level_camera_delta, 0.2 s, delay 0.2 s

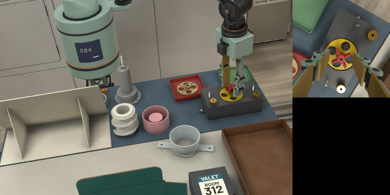R 237 930 1182, 0 100 0, 45 0 -89, 61. Camera 1037, -6 63 78, 99 10 0

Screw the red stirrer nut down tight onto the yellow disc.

R500500500500437500500
